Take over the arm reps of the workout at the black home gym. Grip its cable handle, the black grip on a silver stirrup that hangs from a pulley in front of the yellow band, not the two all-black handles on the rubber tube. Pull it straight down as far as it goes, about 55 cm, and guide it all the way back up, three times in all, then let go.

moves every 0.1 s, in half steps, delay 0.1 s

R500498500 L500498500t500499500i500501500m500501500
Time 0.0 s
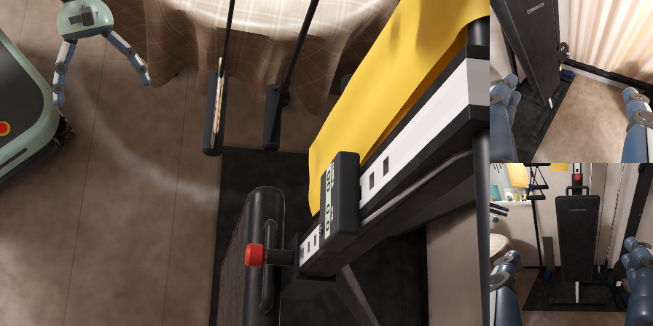C570 R390757307600507496497497400126t500425646i512574647m488574647e322755333 L461755370526550417405500470126t500575645i512426647m488426647e426734434

L504492497503500495500t500488500i500512500m500512500
L509482494506500491500i500512500m500512500
L518468486513500481500t500489500i500511500m500511500
L525454481517500472500t500493499i500511499m500511499
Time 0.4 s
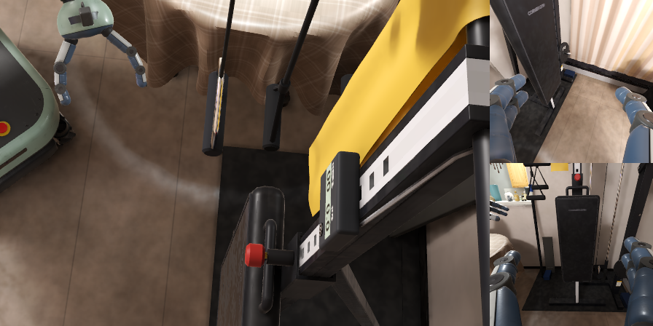C570 R390756307600507496497497400126t500425646i512574647m488574647e322755333 L462753370528551419405505470108t500563646i512438647m488438647e426731433

L530442476522500465500t500494500i500511500m500511500
L534436473525500461500t500494500i500511500m500511500
L535432471527498458500t500494500i500512500m500512500
L537432470527498458500t500493500i500512500m500512500
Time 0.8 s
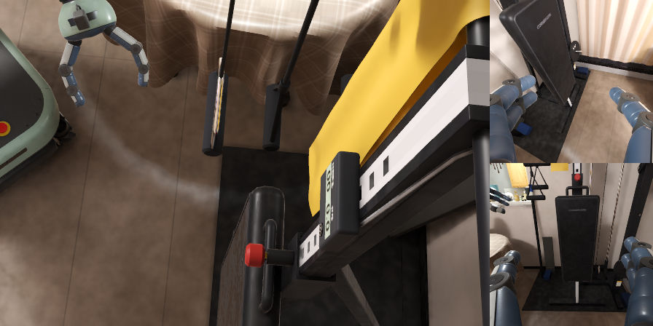C570 R390756307600507496497497400126t500425646i512574647m488574647e322755333 L467744366538554425408527472088t500556646i512451647m488451647e427722426

L537430470527498458500t500492500i500512500m500512500
L537432470529500458500t500491500i500505500m500505500
L535430471529500458500t500491500i500505500m500505500
L537432470528500456500t500491500
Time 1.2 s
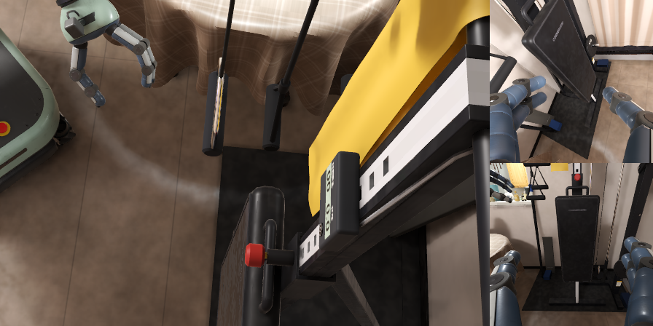C570 R390756307600507496497497400126t500425646i512574647m488574647e322755333 L473734362551555434416550478069t500546646i512460647m488460647e427713417

L537430470526498456500t500496500i500501500m500501500
L537432470526498456500t500493499i500508499m500508499
L537432470527498458500t500496500i500501500m500501500
L537432470527500458500t500490499i500507499m500507499
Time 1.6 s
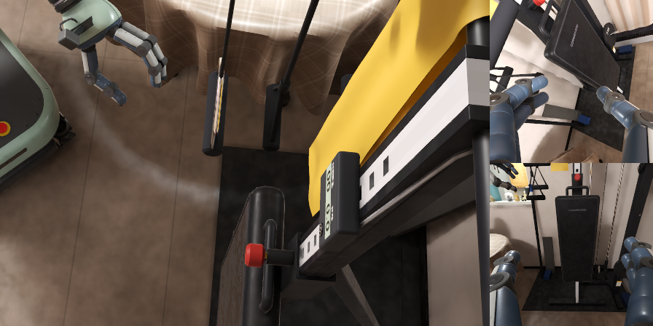C570 R390756307600507496497497400126t500425646i512574647m488574647e322755333 L480723357563551442430570487056t500539645i512466646m488466646e427705408

L537432472527500458500t500499500i500497500m500497500
L537432472528500456500
L537432472528500456500
L537432470528500456500
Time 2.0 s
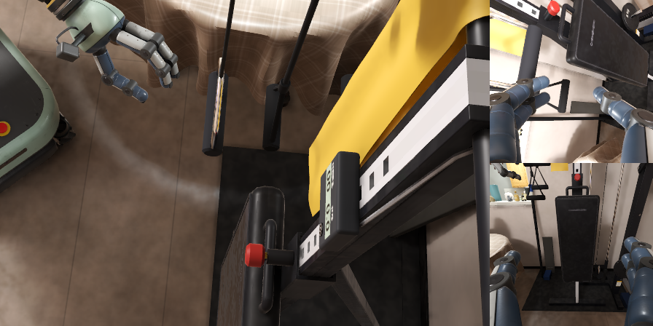C570 R390756307600507496497497400126t500425646i512574647m488574647e322755333 L486713353574544449448585498056t500537645i512464646m488464646e427699400

L536438473525498461500
L532444476523498463500
L527454481519498470500
L519464484514500477500
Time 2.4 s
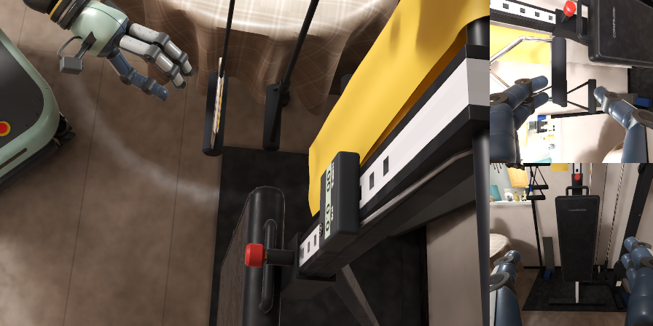C570 R390756307600507496497497400126t500425646i512574647m488574647e322755333 L491704349582535455466593510058t500538645i512463646m488463646e428696394

L512476490509500484500
L507486495
hold
hold
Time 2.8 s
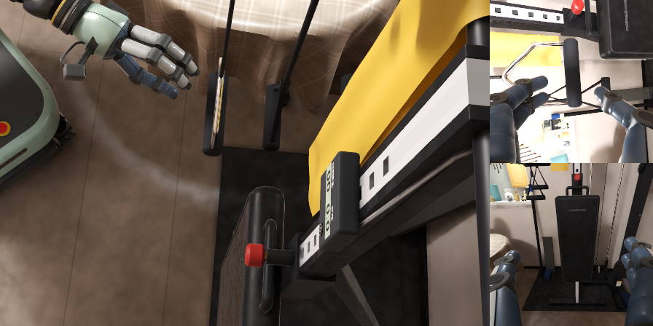C570 R390757307600507496497497400126t500425646i512574647m488574647e322755333 L493701348584531456472595514058t500538645i512463646m488463646e428695392

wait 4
L500498502
hold
L500496502
hold
hold
hold
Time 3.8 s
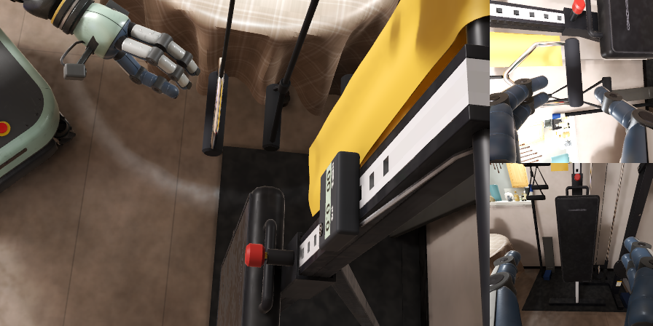C570 R390756307600507496497497400126t500425646i512574647m488574647e322755333 L493700348584531456473595514058t500538645i512463646m488463646e428695392

L502500500
L517502491
L533508481502500502500
L555516467503502504500
L569528458503502506500
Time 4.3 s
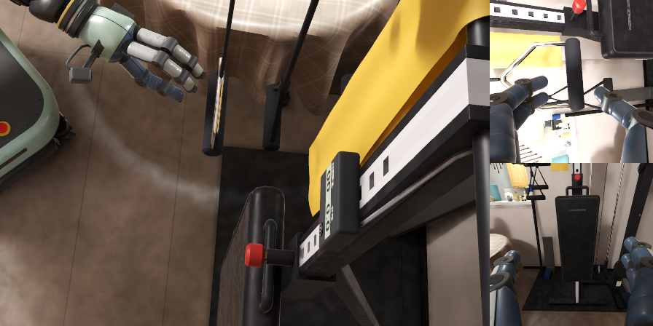C570 R390756307600507496497497400126t500425646i512574647m488574647e322755333 L497702346584532456472595515058t500538645i512463646m488463646e432695389

L575542455503502506500
L575554457503500506500
L565558465501500506500
L552562472501500506500
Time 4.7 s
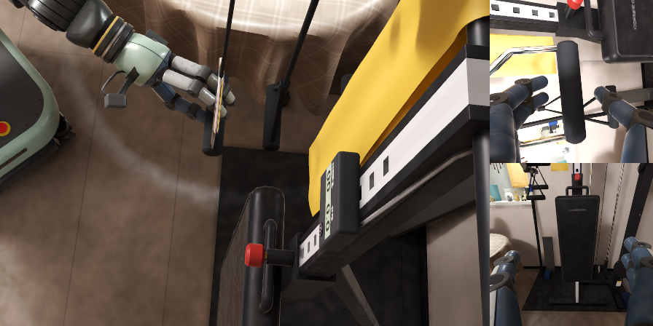C570 R390757307600507496497497400126t500425646i512574647m488574647e322755333 L508709339583535456469594516058t500538645i512463646m488463646e443699383

L539556480
L528548486
L519536492502502502500
L511524496
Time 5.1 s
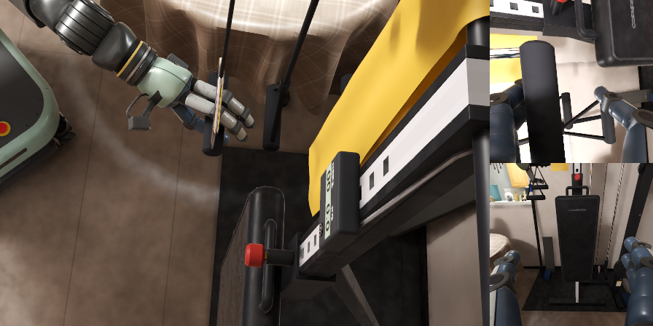C570 R390757307600507496497497400126t500425646i512574647m488574647e322755333 L513717336582537456467593517058t500538645i512463646m488463646e448705380

L506512499
L504510499500500502500
hold
Li500501501m500502501
Lm500503501
Lm500504501
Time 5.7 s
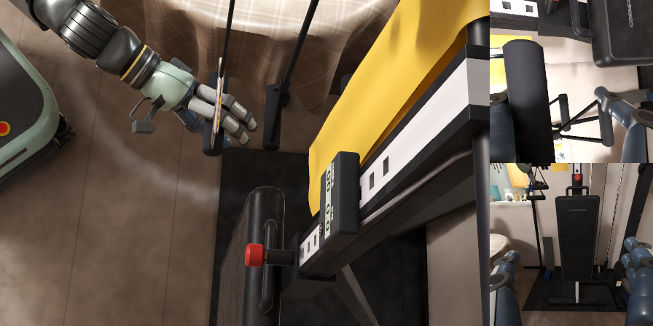C570 R389756307600507496497497400126t500425646i512574647m488574647e322755333 L513718336582537456467593518060t500538645i512462647m488460647e449706380

Lt500491500
Lt500483502
Lt500473494
Lt500467485i500502500
Lt500468482
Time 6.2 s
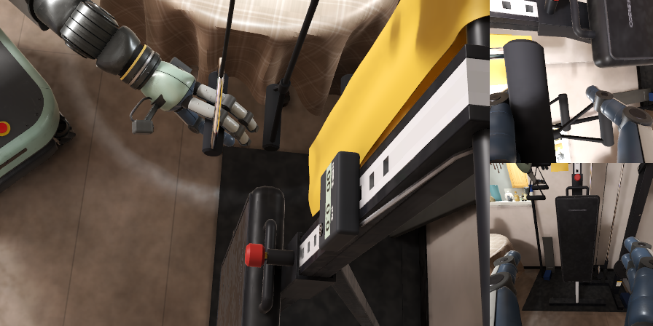C570 R389756307600507496497497400126t500425646i512574647m488574647e322755333 L513718336582538457467593518039t500517644i512462647m488461647e449706380

Lt500473480
Lt500479483
Lt500482484
Lt500485486
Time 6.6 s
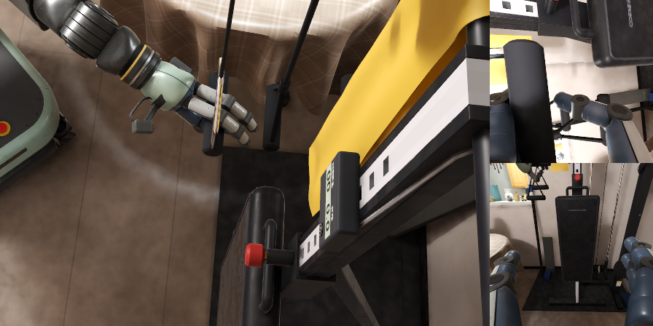C570 R389756307600507496497497400126t500425646i512574647m488574647e322755333 L513718336582538457467593518005t500484621i512462647m488461647e449705380

hold
Lt500495490
Lt500495489
Lt500497492
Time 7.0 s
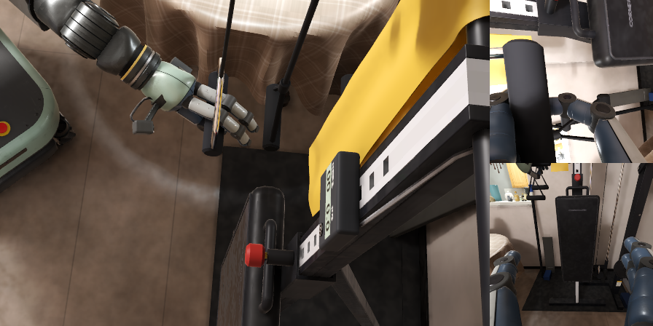C570 R389756307600507496497497400126t500425646i512574647m488574647e322755333 L514718336582538457467593518000t500475614i512462647m488461647e449705380

Lt500498493
Lt500499495
L502510500t500500496
L502524500t500501496
L502544500
L502578500
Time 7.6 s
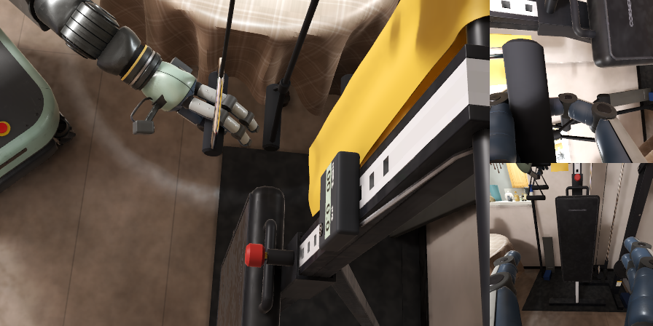C570 R389756307600507496497497400126t500425646i512574647m488574647e322755333 L514718336582538457467593518000t500477614i512462647m488460647e449706380

L504616497t500494489
L504646497t500492486
L504664497t500491484
L504676499t500490483
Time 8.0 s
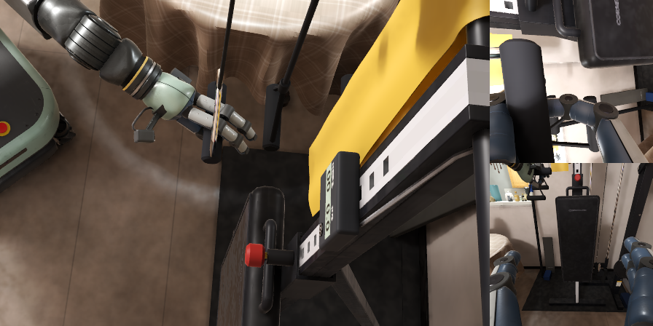C570 R389756307600507496497497400126t500425646i512574647m488574647e322755333 L514732336582539457466592518000t500476612i512460647m488457646e449719380

L504680499t500491485
L504682499t500493487
L504682499
L504682499
